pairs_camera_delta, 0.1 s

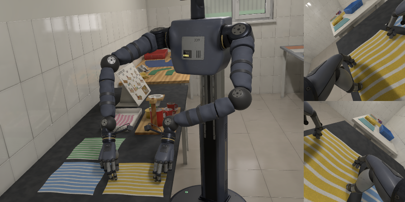R -161 320 1286, 17 94 29, -9 31 -95, 61, tips 15 9 125, 23 85 126, 6 85 125, -10 40 66, -21 39 59. L 35 315 1242, -1 95 32, 29 -30 91, 61, tips 15 -9 125, 24 -84 126, 6 -85 126, -10 -40 66, -21 -39 59. Base. Camera 706, -8 -95 -31

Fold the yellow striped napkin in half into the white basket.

R: position x=+0 y=+2 z=+1 grip=+1 thumb thumb_x=+0 thumb_y=+0 thumb_z=+0 index index_x=+0 index_y=+0 index_z=+0 middle middle_x=+0 middle_y=+1 middle_z=+0 ring ring_x=+0 ring_y=+0 ring_z=+0 little little_x=+0 little_y=+0 little_z=+0 | L: position x=+0 y=+3 z=+1 grip=+1 thumb thumb_x=+0 thumb_y=+0 thumb_z=+0 index index_x=+0 index_y=+0 index_z=+0 middle middle_x=+0 middle_y=+0 middle_z=+0 ring ring_x=+0 ring_y=+0 ring_z=+0 little little_x=+0 little_y=+0 little_z=+0 | base forward=+0 left=+0 turn_left=+0.0
